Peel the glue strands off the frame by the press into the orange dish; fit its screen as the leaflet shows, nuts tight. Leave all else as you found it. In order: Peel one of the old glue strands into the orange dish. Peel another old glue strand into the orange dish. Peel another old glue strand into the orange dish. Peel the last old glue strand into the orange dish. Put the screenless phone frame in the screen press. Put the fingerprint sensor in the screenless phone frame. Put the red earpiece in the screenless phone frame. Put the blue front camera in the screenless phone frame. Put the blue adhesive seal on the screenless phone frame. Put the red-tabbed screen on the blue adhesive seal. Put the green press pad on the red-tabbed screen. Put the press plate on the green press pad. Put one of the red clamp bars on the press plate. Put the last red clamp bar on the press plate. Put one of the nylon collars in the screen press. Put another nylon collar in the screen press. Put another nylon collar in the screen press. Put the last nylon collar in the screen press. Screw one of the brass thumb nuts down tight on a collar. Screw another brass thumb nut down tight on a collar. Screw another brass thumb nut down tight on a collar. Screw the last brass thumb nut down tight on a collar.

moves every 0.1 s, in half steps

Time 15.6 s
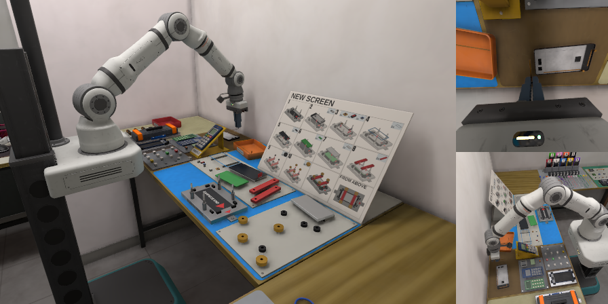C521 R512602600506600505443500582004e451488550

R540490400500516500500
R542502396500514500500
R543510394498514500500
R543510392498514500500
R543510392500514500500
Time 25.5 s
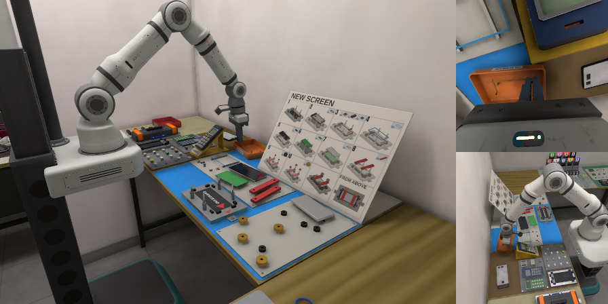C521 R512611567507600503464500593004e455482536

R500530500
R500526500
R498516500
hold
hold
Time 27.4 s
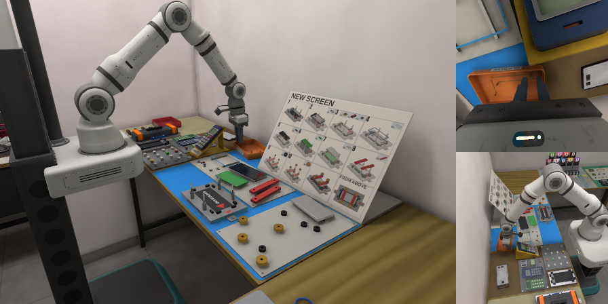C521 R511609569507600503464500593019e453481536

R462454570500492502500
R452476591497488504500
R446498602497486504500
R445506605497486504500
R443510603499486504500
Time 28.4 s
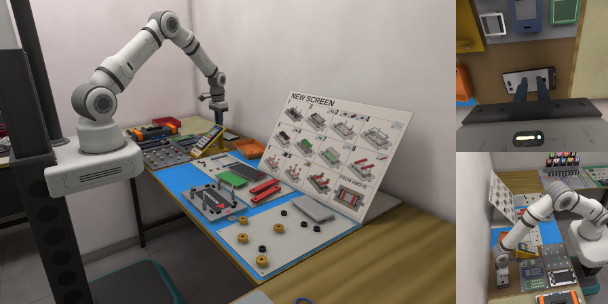C521 R486606616501600500445500583019e440488561

R464516570500492502500
R477520544
R488514520502498500500
hold
hold
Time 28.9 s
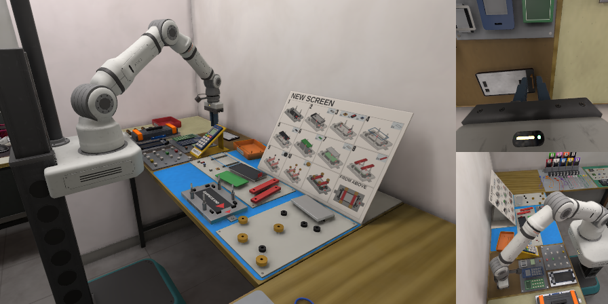C521 R481609627500600500442500581019e437494567

hold
hold
hold
R500514498
R500528498
R500536498
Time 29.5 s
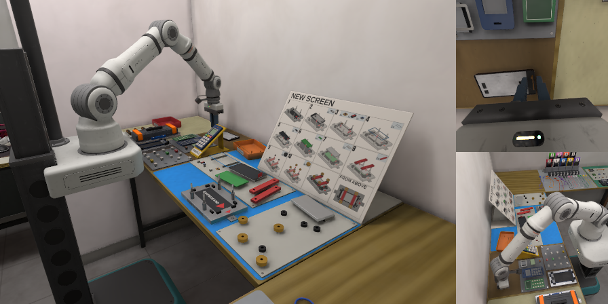C521 R481612627500600501442499581019e438495567

R502530500
R500518500
hold
hold
hold
hold
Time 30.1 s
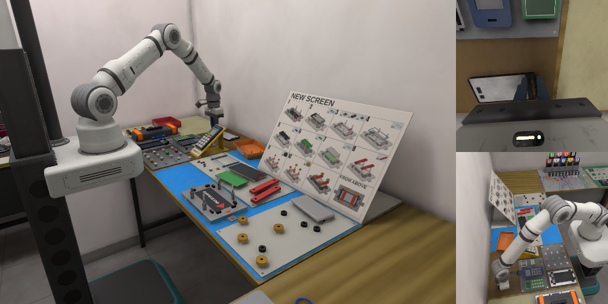C521 R481616627500600501442499581019e439498569

R500500500500500500482
hold
hold
hold
hold
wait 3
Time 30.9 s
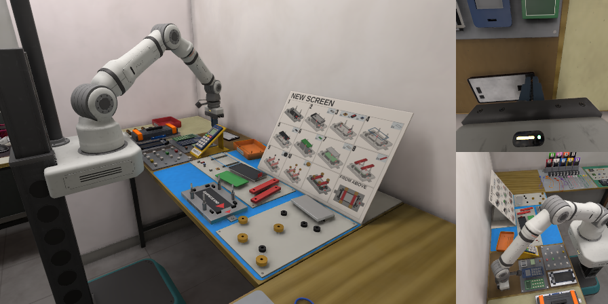C521 R481616627500600501442499581004e439498569

R500476500
R500452498
R509428483
R521426465500502500500
R538442438500506500500
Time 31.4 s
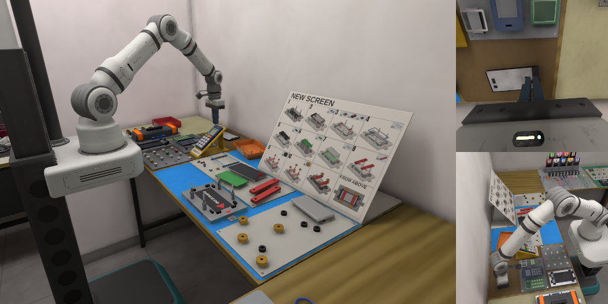C521 R484603622500600501442499582004e438490564

R553468415498512500500
R562492400498512500500
R565504396500512500500
R563508396500512500500
R565508396500512500500
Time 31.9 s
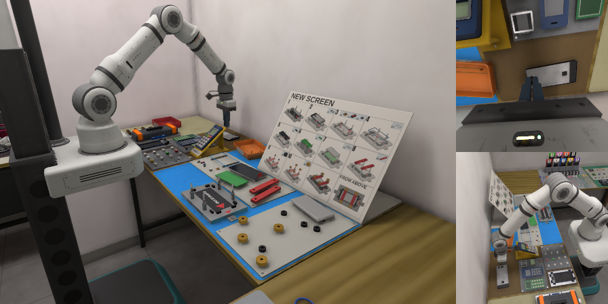C521 R499601598500600501451499587004e445483551

R565508396498512500500
R565508396498510500500
R565508396498510500500
R563508396500512500500
R562510398500512500500
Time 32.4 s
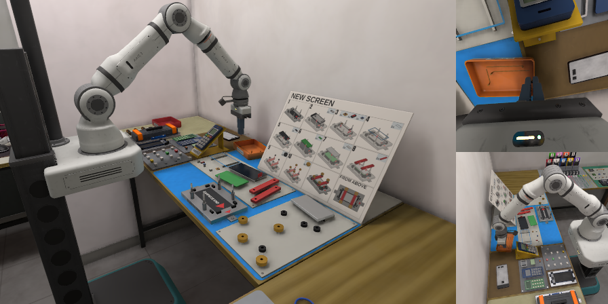C521 R515604572500600501460499592004e454483538

R557512405500512500500
R544516429
R529520455498504500500
R514514480
hold
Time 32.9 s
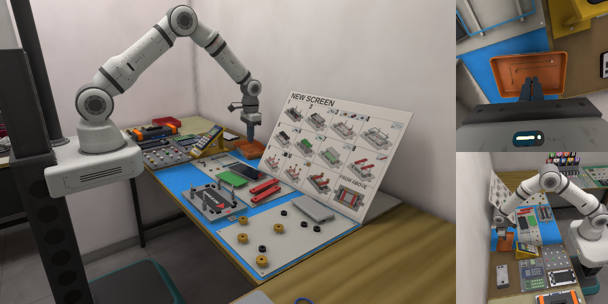C521 R523607558500600500464500593004e460486530

hold
hold
R500500500
R500502500
R498512500
R498522500
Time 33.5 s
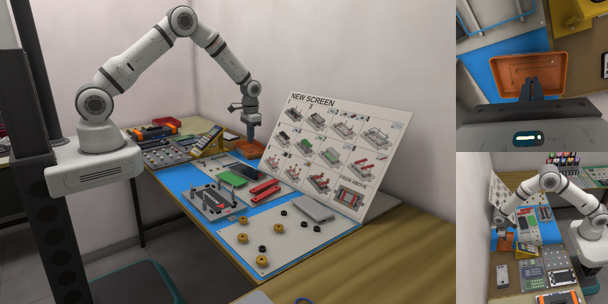C521 R523609558500600500464500593004e461486531

R498532500
R500534500
R500532500
R500526500
R500514500
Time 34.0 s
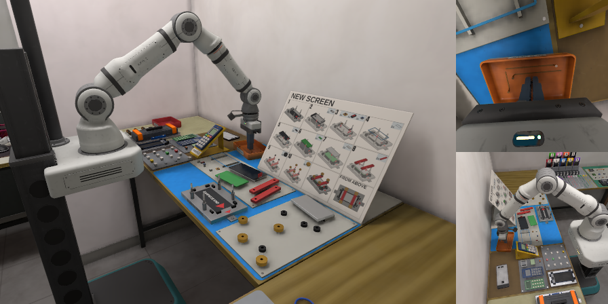C521 R523616558500600500464500593004e464491532

hold
hold
hold
R498500498500500498510
hold
R500500500
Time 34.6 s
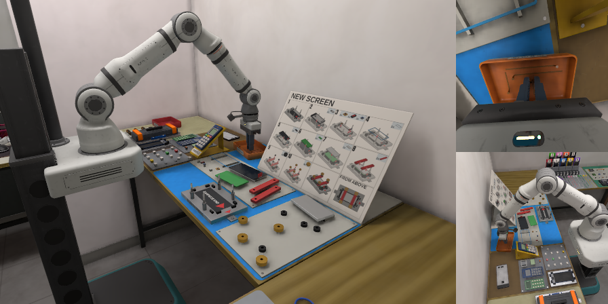C521 R523617558501600500464500593014e464491532

hold
hold
hold
R498476502
R497454506500502500540
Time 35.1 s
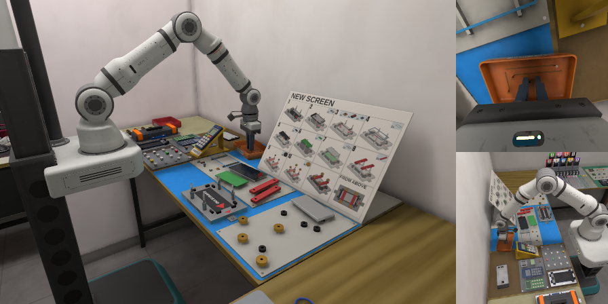C521 R523616558500600500464500593014e463490532

R493442517500504500540
R484450530500508502540
R482466539500520500540
R479478543500532500540
R477488546500540500540
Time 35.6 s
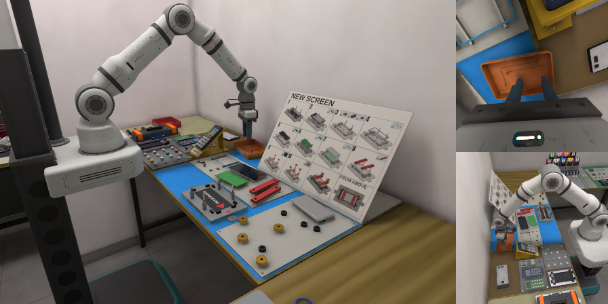C521 R520605566501600500477500597042e457484534

R474494552500542500540
R471500557500542500537
R470500561502542500500
R469502563502542500500
R469502563500542500500
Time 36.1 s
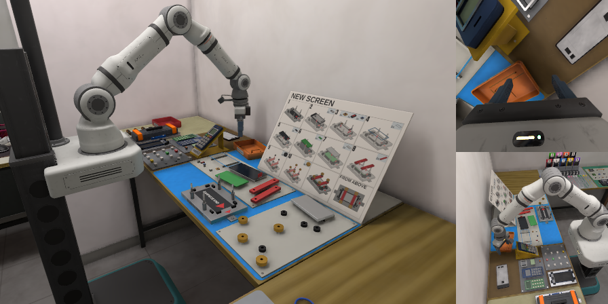C521 R513604580501600501513499599087e454485541

R469502563500542500500
R469502563500542500500
R469502563500542500500
R467504563500542500500
R469502563502542500500
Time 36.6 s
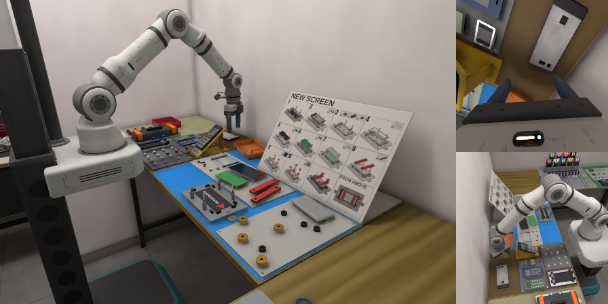C521 R505605596501600500548500588088e450488550

R469502563502542500500
R470502561500542500500
R470504559500542500500
R474506552500538500500
R480510541502534500500
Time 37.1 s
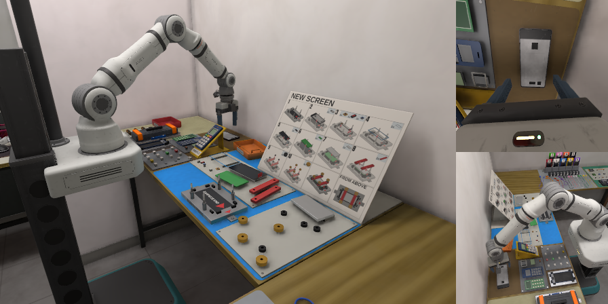C521 R498606611500600500575500566088e446491558

R486520530502522500500
R490526522
R493520513
hold
hold
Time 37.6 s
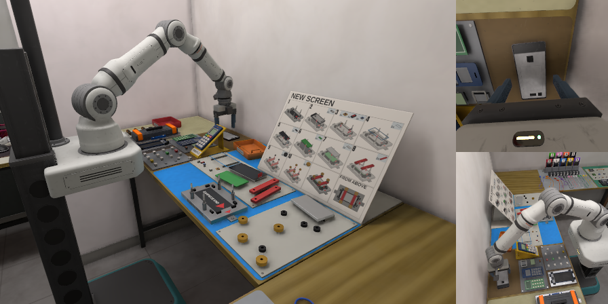C521 R496610616500600501581499558088e445495561

hold
hold
R500518500
R500536500
R500548500
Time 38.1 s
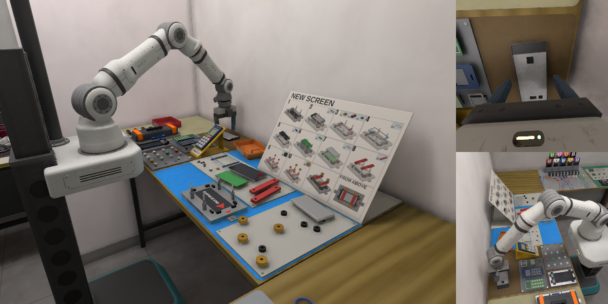C521 R496615616500600501581499558088e446497562

R500540500
R498524500
hold
hold
hold
R500500498498500500480
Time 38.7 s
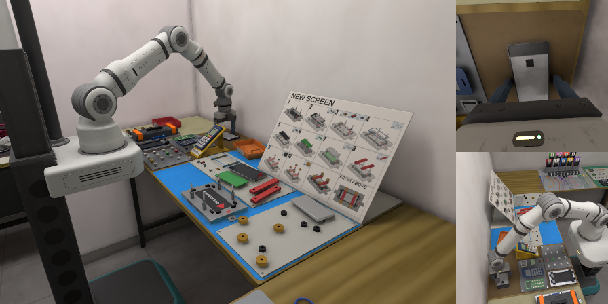C521 R496619616500600501581499558088e447500563

hold
R500500500500500500500
hold
hold
hold
hold
R500498500500500500496
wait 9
R500476500
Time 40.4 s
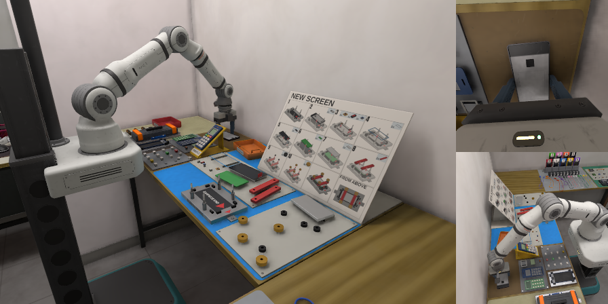C521 R496619616500600500581500558072e447501564

R500452500
R500422500
R498406498
R499394496
R498394489
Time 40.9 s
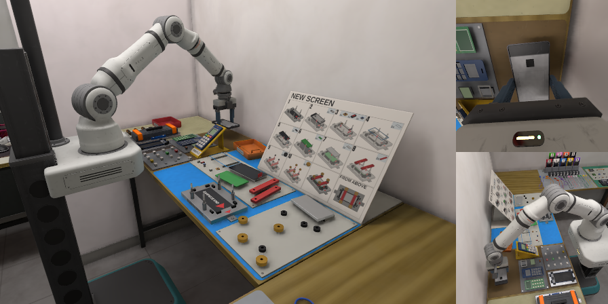C521 R496601616500600500581499558072e443490559

R497404471
R498418447
R496440418500502500500
R493460397500504500500
R491480386
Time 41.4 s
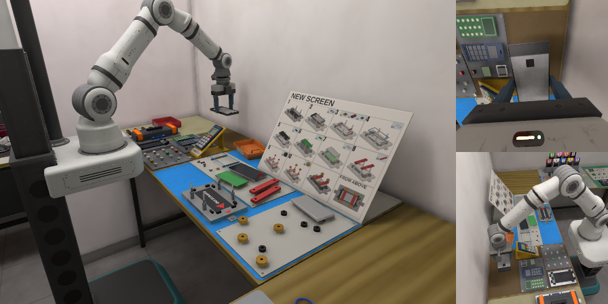C521 R495583601501600501582499557072e438474546

R494492385500504502500
R494502383
R494506383498504500500
R492506382
R492504384498502500500
